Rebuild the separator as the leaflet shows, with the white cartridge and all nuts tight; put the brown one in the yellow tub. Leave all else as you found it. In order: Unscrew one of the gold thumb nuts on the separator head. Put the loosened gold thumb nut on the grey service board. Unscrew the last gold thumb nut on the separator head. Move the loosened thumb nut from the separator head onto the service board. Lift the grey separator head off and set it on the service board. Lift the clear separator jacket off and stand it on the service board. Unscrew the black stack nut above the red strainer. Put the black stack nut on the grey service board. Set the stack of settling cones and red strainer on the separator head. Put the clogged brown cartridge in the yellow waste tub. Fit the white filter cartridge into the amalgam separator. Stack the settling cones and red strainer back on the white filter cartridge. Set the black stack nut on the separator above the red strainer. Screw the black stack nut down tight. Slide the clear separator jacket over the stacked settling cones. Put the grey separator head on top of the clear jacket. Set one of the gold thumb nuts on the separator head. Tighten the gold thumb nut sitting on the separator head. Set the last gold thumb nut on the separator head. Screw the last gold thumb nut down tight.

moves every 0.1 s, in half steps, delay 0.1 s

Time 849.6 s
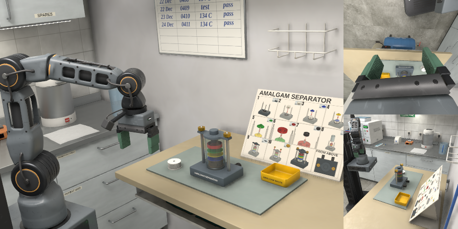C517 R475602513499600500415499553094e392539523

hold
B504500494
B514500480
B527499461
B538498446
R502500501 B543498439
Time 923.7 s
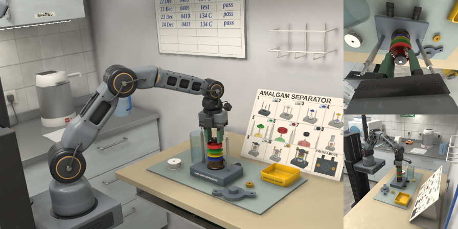C517 R535631590499600500575501434035e459559560

R500498500500536500500
R500498500501512498500
hold
R500500500500500500500
hold
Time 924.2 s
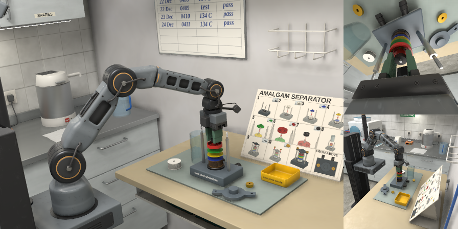C517 R535631590499600500555500416025e459559560

hold
hold
R500500500500450500500
R500500500500400500500
R500500500500380500500
R500500500500378500500
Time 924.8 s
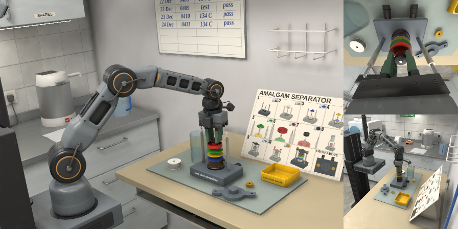C517 R535631591499600500592501460025e459559560

R500500500500378500500
R500500500500380500500
R500500500500378500500
R500500500500380500500
R500500500500378500500
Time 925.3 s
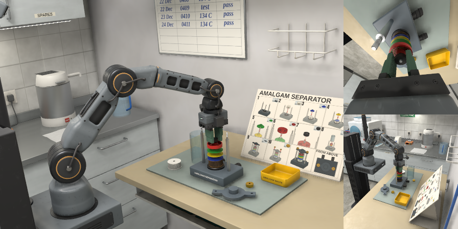C517 R535631590499600500576501565025e459559560

R500500500500378500500
R500500500500380500500
R500500500501380498500
R500500500501378498500
R500500500500378500500
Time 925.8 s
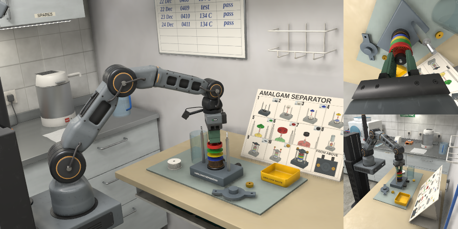C517 R535631590499600500474500597025e459559560

R500500500500378500500
R500500500500380500500
R500500500498378499500
R500500500498378499500
R500500500500378500500
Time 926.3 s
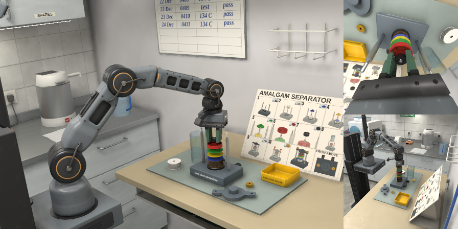C517 R535631590499600500402499519025e459559560

R500500500500378500500
R499500502500378500500
R499500502500378500500
R499500502501378498500
R499500502501378498500
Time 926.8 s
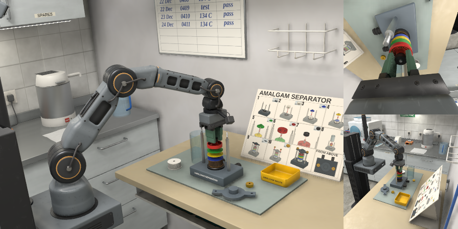C517 R535631590499600500450499413025e459559560

R500500500501378498500
R499500502501386498510
R499500502501422498500
R500500500500472500500
R500500500500538500500
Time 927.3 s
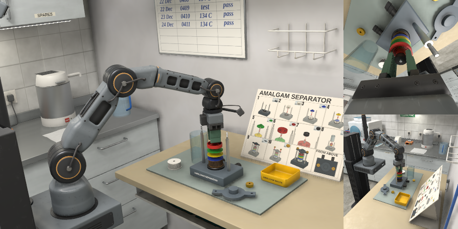C517 R535631591499600499512500401035e459559560

R500500500501592498500
R500500500501618498500
R500500500500622500500
R500500500500622500500
R500500500500622500500
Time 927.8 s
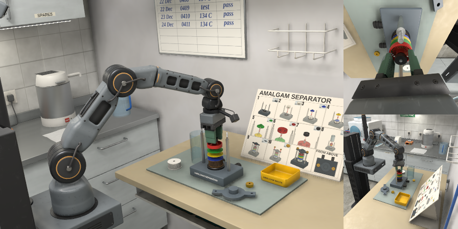C517 R535631591499600500419499442035e459559560

R500500500500622500500
R500500500500622500500
R500500500500622500500
R500500500500620500500
R500500500500620500500
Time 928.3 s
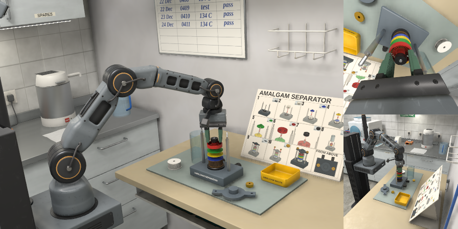C517 R535631591499600500407499538035e459559560

R500500500500622500500
R500500500500622500500
R500500500500622500500
R500500500500622500500
R500498500501620498500
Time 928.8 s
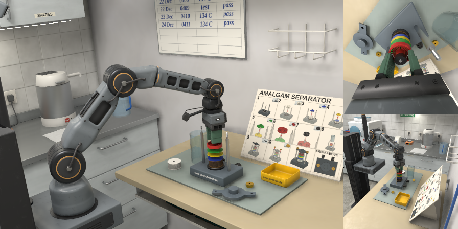C517 R535631591499600499494501600035e459559560

R500500500501620498500
R500500500502620501500
R500500500502622501500
R501500498500622500500
R500500500500622500500
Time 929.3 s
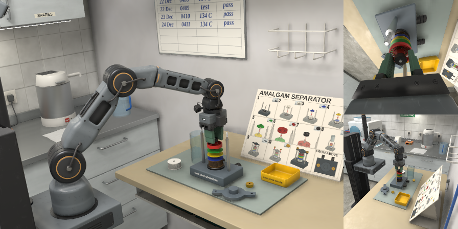C517 R535631590499600500587501549035e459559560

R500500500500622500500
R500500500500622500500
R500500500500620500500
R500500500500620500500
R500500500500614500482
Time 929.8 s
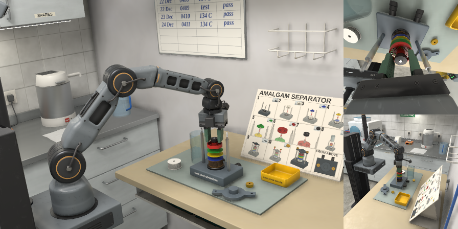C517 R535631590499600500575501434035e459559560

R500500500500578500500
R500500500500536500500
hold
R500500500500502500500
hold
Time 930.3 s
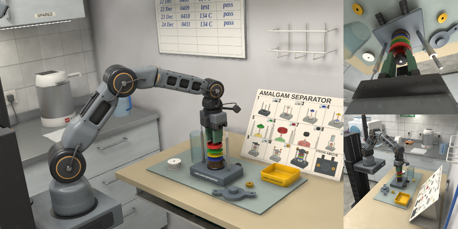C517 R535631590499600500555500417027e459559560

hold
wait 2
R500500500500450500500
R500498500500400500500
R500498500500380500500
R500498500500380500500
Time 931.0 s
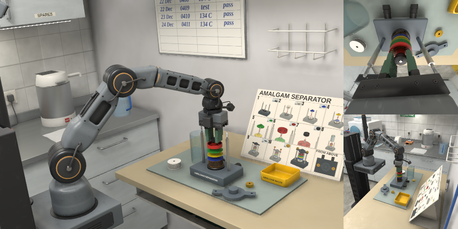C517 R535631590499600500592501460027e459559560

R500498500500378500500
R500498500500378500500
R500498500500380500500
R500498500500380500500
R500498500500378500500
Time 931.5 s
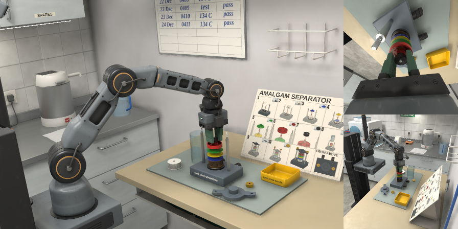C517 R535631590499600500576501565027e459559560

R500498500500378500500
R500498500500378500500
R500498500500380500500
R500498500500378500500
R500498500500378500500
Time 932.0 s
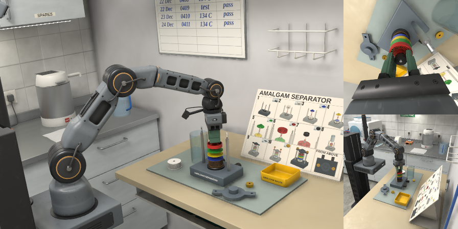C517 R535631590499600500474500596027e459559560

R500498500500380500500
R500498500500380500500
R500498500500378500500
R500498500500378500500
R500498500500380500500
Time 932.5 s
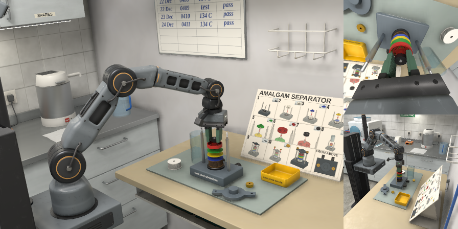C517 R535631590499600500402499519027e459559560

R500498500500378500500
R500498500500378500500
R500498500500380500500
R500498500500380500500
R500498500500378500500
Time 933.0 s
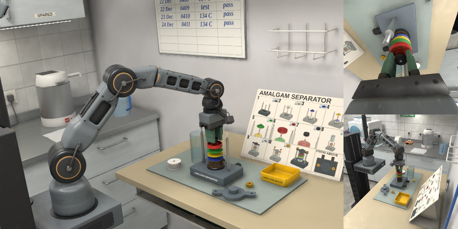C517 R535631590499600500450499413027e459559560

R500498500500378500500
R500498500500386500510
R500498500500424500508
hold
R500498500500536500500
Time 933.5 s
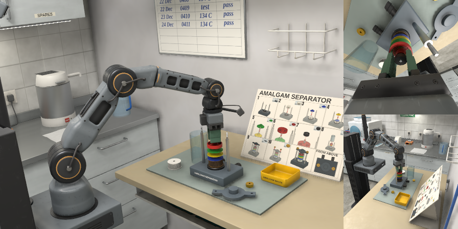C517 R535631590499600500515500401030e459559560

R500500500500590500500
R500502500500614500500
R498500499500618500500
R498500499500620500500
R500500500500620500500
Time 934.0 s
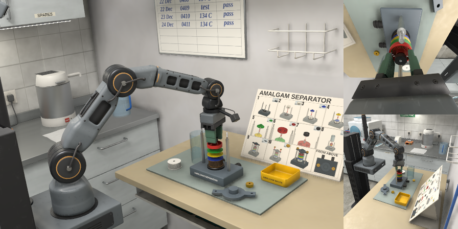C517 R535631590499600500420499440035e459559560

R500500500500618500500
R500500500500618500500
R500500500500618500500
R500500500500618500500
R500500500500618500500
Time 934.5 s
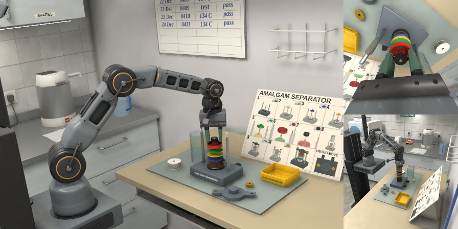C517 R535631590499600500410500543035e459559560

R500500500500618500500
R500500500502620501500
R500500500502612501482
R500500500500576500500
R500500500500528500500
